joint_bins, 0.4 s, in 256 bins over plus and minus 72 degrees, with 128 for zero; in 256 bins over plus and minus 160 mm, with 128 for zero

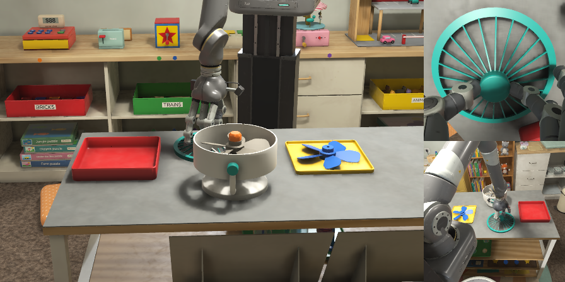R joints 4 57 -3 105 2 20 -6, 563 -51 59, 1 0 -100, 98 -19 1, 38, tips 0 -31 175, 30 95 176, 0 30 178, -30 95 176. Torso joints 907. Base. Camera 2265 425 747, -89 -25 -38, -27 96 -1

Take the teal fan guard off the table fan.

128 128 128 128 128 127 128 74 128 101 138 128 128 128 128 166 146 128 128 128 128 128 128 128
